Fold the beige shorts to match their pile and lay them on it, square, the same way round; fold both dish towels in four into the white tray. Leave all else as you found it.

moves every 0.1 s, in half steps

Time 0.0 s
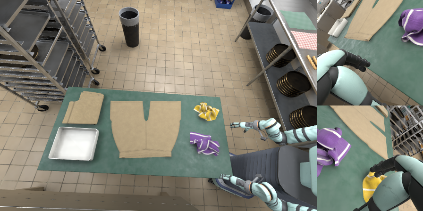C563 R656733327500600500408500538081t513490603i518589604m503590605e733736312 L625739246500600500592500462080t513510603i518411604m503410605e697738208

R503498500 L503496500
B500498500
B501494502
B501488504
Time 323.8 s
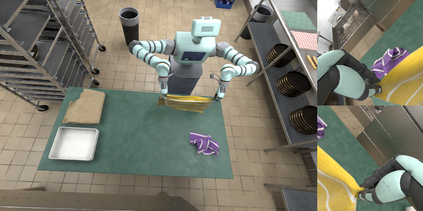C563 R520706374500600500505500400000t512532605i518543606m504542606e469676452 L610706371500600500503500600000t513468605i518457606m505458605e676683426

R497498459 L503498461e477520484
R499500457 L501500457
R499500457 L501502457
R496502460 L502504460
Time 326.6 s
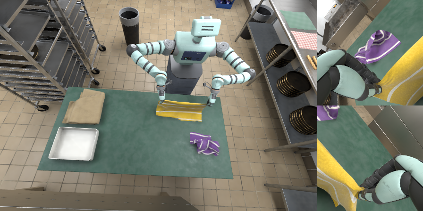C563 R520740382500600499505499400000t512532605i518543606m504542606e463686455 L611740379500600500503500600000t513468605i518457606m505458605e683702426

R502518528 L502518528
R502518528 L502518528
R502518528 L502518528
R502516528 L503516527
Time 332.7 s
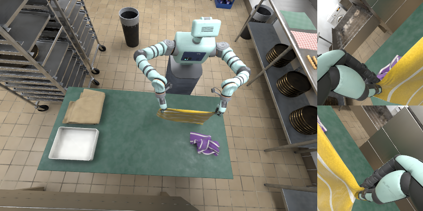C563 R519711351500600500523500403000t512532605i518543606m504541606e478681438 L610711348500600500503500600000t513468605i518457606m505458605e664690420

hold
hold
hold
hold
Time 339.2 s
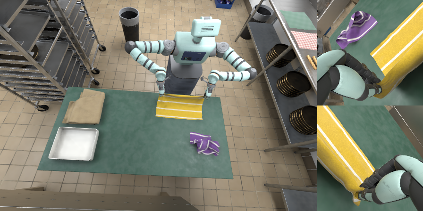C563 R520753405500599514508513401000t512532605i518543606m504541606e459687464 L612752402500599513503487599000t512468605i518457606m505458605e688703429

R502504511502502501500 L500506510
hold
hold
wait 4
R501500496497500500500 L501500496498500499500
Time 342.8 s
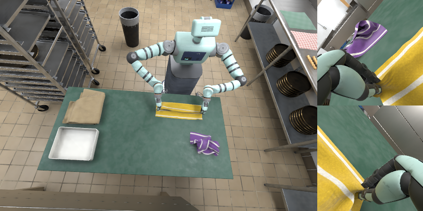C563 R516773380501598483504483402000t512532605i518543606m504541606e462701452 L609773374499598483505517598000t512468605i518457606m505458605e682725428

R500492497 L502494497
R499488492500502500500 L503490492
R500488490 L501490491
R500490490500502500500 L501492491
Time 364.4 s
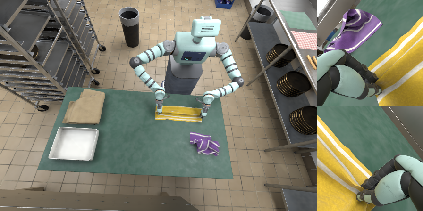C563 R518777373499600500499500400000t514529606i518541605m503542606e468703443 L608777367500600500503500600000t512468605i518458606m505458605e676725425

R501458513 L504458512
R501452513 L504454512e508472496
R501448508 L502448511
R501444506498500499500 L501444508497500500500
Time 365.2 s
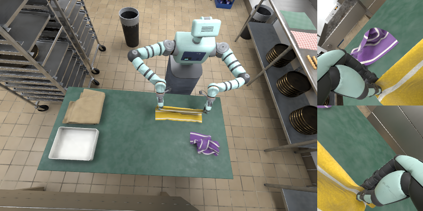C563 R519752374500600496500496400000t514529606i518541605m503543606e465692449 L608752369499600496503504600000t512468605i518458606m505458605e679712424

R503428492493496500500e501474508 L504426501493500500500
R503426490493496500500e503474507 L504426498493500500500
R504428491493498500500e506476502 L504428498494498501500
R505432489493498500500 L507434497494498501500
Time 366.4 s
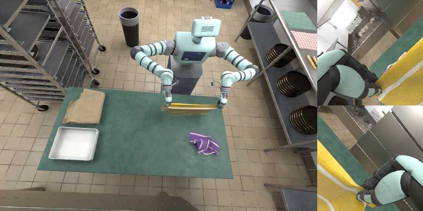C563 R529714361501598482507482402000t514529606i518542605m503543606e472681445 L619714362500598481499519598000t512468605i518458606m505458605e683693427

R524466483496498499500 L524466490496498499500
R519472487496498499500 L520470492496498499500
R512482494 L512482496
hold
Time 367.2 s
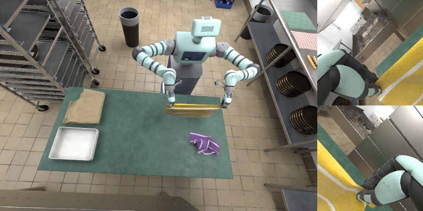C563 R532710358502598480509479403000t514529606i518542605m503543606e475680442 L622710360501598479498521598000t512468605i518458606m505458605e685691428

hold
hold
hold
hold
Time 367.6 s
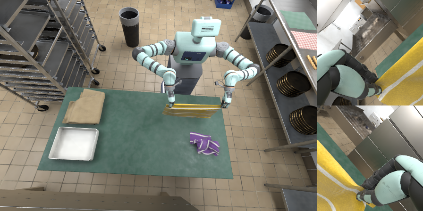C563 R532710358502598480509479403000t514529606i518542605m503543606e475680442 L622710360501598479498521598000t512468605i518458606m505458605e685691428

hold
hold
hold
hold
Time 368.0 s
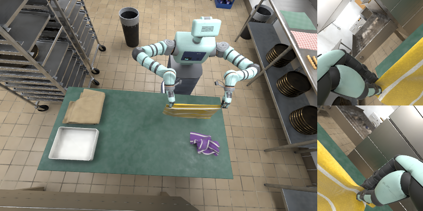C563 R532710358502598480509479403000t514529606i518542605m503543606e475680442 L622710360501598479498521598000t512468605i518458606m505458605e685691428

hold
hold
B500499500
B500492499
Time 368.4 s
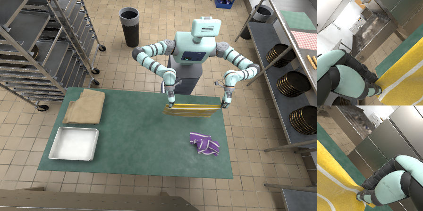C563 R532709358502598480509479403000t514529606i518542605m503543606e475680442 L622710360500598479498521598000t512468605i518458606m505458605e685691428

L500496503 B501480497
B501466495
B501454493
B501445492
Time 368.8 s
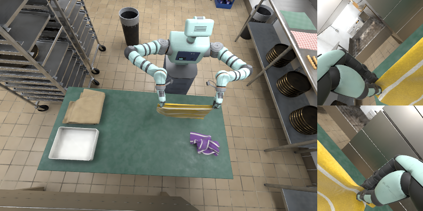C563 R513710359501598480507479402000t514529606i518542605m503543606e460680443 L603710359500598479500521598000t512468605i518458606m505458605e669691426

B502441491
B502442491
B501447491
B501454493
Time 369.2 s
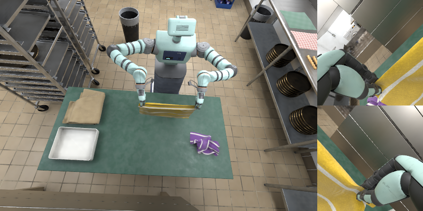C563 R483710359501598480504479402000t514529606i518542605m503543606e433680445 L573710357500598479502521598000t512468605i518458606m505458605e642691423

B501465495
B500479497
hold
hold
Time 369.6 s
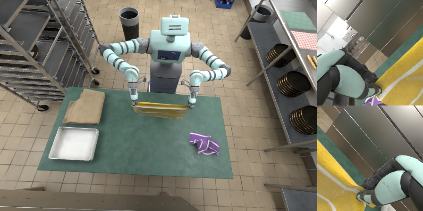C563 R474710360501598479504479402000t514529606i518542605m503543606e423679446 L564709357500598479503521598000t512468605i518458606m505458605e632692422

hold
hold
hold
hold
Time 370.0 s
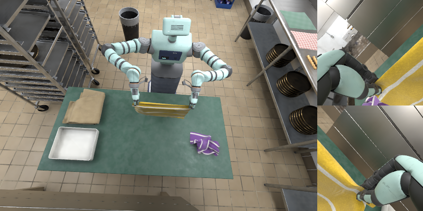C563 R476710360501598479504479402000t514529606i518542605m503543606e423680446 L566710357499598479503521598000t512468605i518458606m505458605e631691422

hold
hold
hold
hold
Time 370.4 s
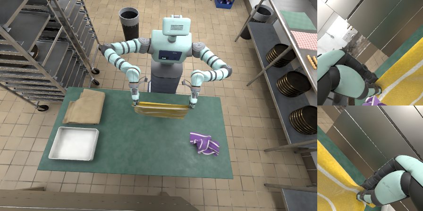C563 R476710360501598479504479402000t514529606i518542605m503543606e422680446 L565710357499598479503521598000t512468605i518458606m505458605e631691422

hold
hold
hold
hold
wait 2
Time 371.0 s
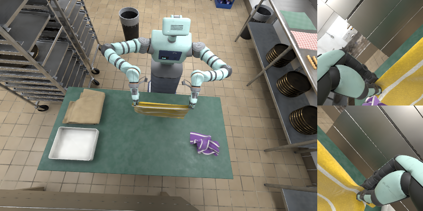C563 R475710360501598479504479402000t514529606i518542605m503543606e423680446 L565710357499598479503521598000t512468605i518458606m505458605e631691422

hold
hold
hold
R501498488497500500500 L500498490497500500500
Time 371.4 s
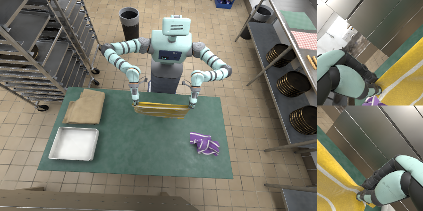C563 R475710360501598479504479402000t514529606i518542605m503543606e423680446 L565710357499598478503522598000t512468605i518458606m505458605e631691422

R499498474496498499500 L499498474
R498498469496498499500 L500498468496500499500
R498500469496498499500 L500498468494500501500
R499500470494498501500 L499498470494500501500
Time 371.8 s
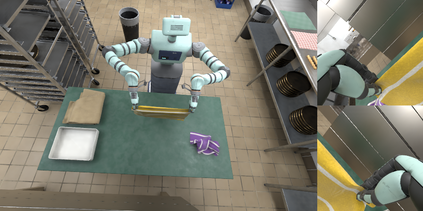C563 R475710352502597476505476403000t514529606i518542605m503543606e425681443 L565710349499597476503524597000t511468605i518458606m505458605e629693420

R499500470494498501500 L499498470494500501500
R498502469493498500500 L499500470493500500500
R498502469 L500502468493500500500
R499504467493498500500 L499504467494500501500
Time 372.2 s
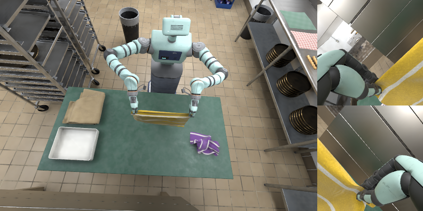C563 R475711345502596473506473404000t514529606i518542605m503543606e427684439 L564711342499596472503528596000t511468605i518458606m505458605e625695419

R499504467493498500500 L499504467494500501500
R499506467493498500500 L500504468493500500500
R499506467493498500500 L500504468493500500500
R499508467493498500500 L500504468494500501500
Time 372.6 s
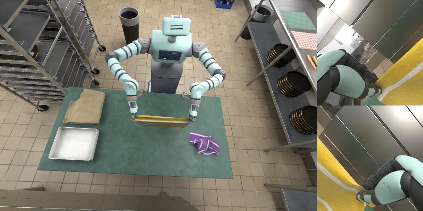C563 R474713336503595468508468406000t514529606i518542605m503543606e430687435 L564713334499595468503532595000t511468605i518458605m505458605e622697417

R496508468493498500500 L499506467494500501500
R497512466493498500500 L498508464492500501500
R499514463493496500500 L499512463490500500500
R499520463491496499500 L499516463490500500500
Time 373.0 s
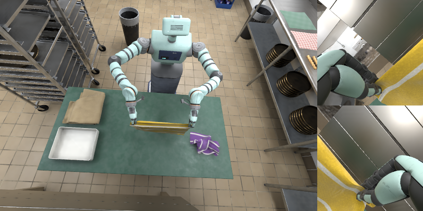C563 R474717328504593464510464407000t514529606i518542605m503543606e434691431 L564715325499593463503537593000t511468605i518458605m505458605e617700415

R498524464491496499500 L501520464492500501500
R500528473491496499500 L500524473492500501500
R499530484492496501500 L500526486493500500500
R500534500e502518497 L502528501
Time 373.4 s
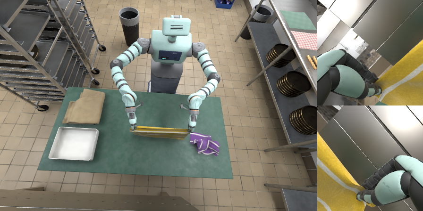C563 R474724322505591459513459410000t514529606i518542605m503543606e436696428 L563722319499591459503541591000t511468605i518458605m505458605e614704414

R501538516500498500500e494516501 L503530517
R502536528e485516507 L503528527502500501500
R503528534503500500500e483512510 L502522531
R502518538e481502516 L504514540503500500500
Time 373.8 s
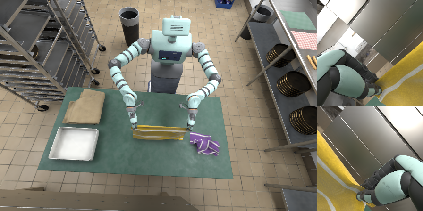C563 R474732327506591460513460409000t514529606i518542605m503543606e432699431 L564728324499591459503541591000t511468605i518458605m505458605e618708415

R502512546504500501500e479498519 L504508547504500501500
R502508553504500501500 L504506552504500501500
R503508554504500501500 L503508554506500499500
R503508551507502500500 L504510550507500500500e523500509
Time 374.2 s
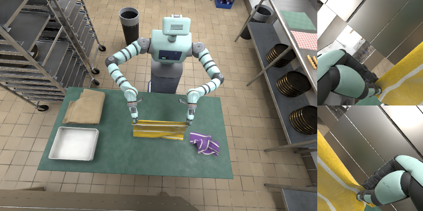C563 R474735338505593462513462408000t514529606i518542605m503543606e426698436 L564730335499593462503538593000t511468605i518458605m505458605e624709418

R502510548509504501500 L504512547507500500500
R504510547509504501500 L504514547508500499500
R502510546507502500500 L504516547508500499500
R502512546507502500500 L502518546507500500500
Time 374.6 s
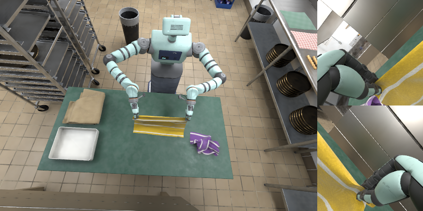C563 R474738348504594467511467406000t514529606i518542605m503543606e422697440 L564734345499594467503533594000t511468605i518458605m505458605e629709420

R503516544507504500500 L501518543507500500500
R503518541509504501500 L503522541510500500500
R502520538509502501500 L504524540
R502522538507502500500 L503526537507500500500
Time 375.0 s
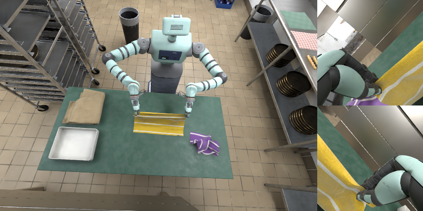C563 R475742356503596472509472404000t514529606i518542605m503543606e420697444 L565739353499596471503529596000t511468605i518458605m505458605e633711422

R501524537507502500500 L502528536507500500500
R502524536507502500500 L502528536507500500500
R502526536506502502500 L503530534507500500500
R501528533506502502500 L503530534507500500500e508506506
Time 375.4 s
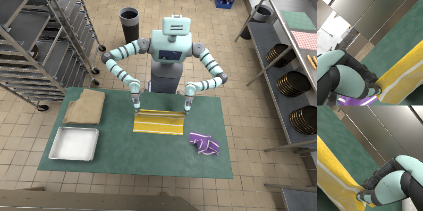C563 R475749364501597477507477403000t514529606i518542605m503543606e417699446 L565747361499597477503523597000t511468605i518458606m505458605e635714423

R501526533506502499500 L503530534506500499500
R503526534506502499500 L503530534506502499500
R501526533506502502500 L501528533507502500500
R501524533506502502500 L502526531507500500500
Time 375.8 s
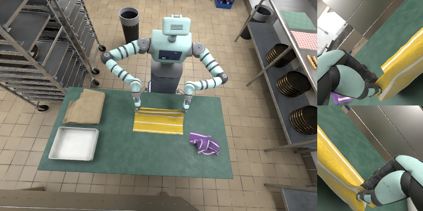C563 R475756371501598481506481402000t514529606i518542605m503543606e416700448 L565754368499598481503519598000t511468605i518458606m505458605e637716425

R501524533507502500500e499502502 L504528532506500499500
R502524531507502500500e500500500 L501526533506500499500
R502522531506502499500 L502524531507500500500
R502522531504502501500 L502524531507500500500
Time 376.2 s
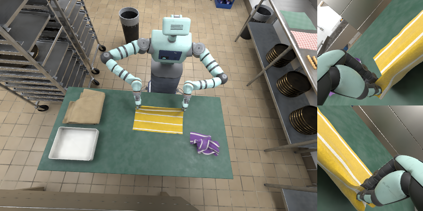C563 R476762378501599486504486401000t514529606i518542605m503543605e415701449 L565761375499599486503514599000t511468605i518458606m505458605e638719426

R501522530506502502500 L502524531
R501522530507502500500 L502524528504500501500
R502520528506502499500 L502524528506500499500
R502520528504502501500 L502522528506500499500
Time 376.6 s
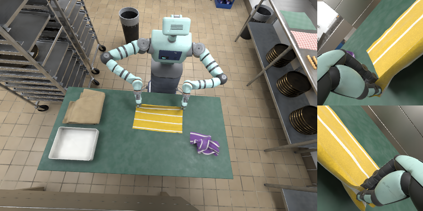C563 R476767384500599490503490401000t514529606i518542605m503543605e414703450 L566767381500599490503510599000t511468605i518458606m505458605e639722428

R502520528504502501500 L502520528506500499500
R501520526504502501500 L501520526504500501500
R501520526504502501500 L501520526504500501500
R501518526506500499500 L503520527506500499500
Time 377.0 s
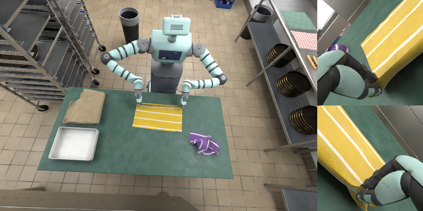C563 R476772390500600493501493400000t514529606i518542605m503543605e414705451 L566772387500600493503507600000t511468605i518458606m505458605e640724429

R501518526506500499500 L503520524506500499500
R500518524504502501500 L501518523504500501500
R502516521 L501516523
R502508514 L501508516503500500500
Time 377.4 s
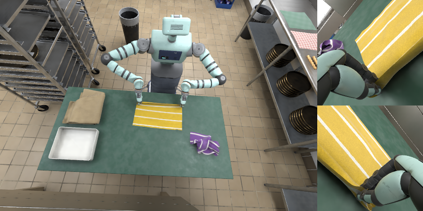C563 R476776394500600496501496400000t514529606i518542605m503543605e413707452 L566776392500600496503504600000t511468605i518458606m505458605e641727430

hold
L502498501
hold
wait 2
R499498504506500499500t501522492i499489495m501496497 L499498504504500501500t503480492i498512495m499504497
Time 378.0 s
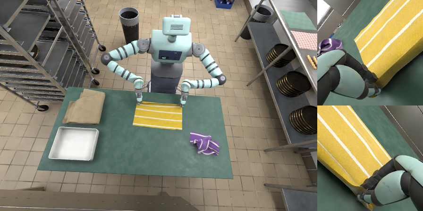C563 R476776395500600496501496400000t514529606i518542605m503543605e413707452 L566777392500600497503503600000t511468605i518458606m505458605e641727430

R500498507510500500500t500507497i500505501m500507500 L501498506507500500500t502495497i500496500m499493499
R501500506510500500500t499490499i500517501m500514500 L501498506507500500500t501513499i500481501m499486500
R501500506508500499500t498483499i498522501m500517500 L500500507509500501500t502519499i500481500m500482500
R500498507509500501500t498479499i498521499m500515499 L500500507509500501500t501520500i500479498m500485501
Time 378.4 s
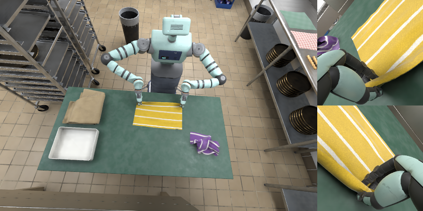C563 R476777396501600503501503400017t513524605i519554607m503554605e414706451 L566777393500600503503497600017t512476604i518446607m503446605e640726430

R500498507509500501500t499488500i498512499m500512500 L503498507508500499500t500512500i500488498m500488500
R501498506510500500500i499505499 L501498506508500499500
R501498506510500500500m500503500 L500498507510500500500t500501500i500499500
R502498511507500500500t500501500m500501500 L502498511510500500500
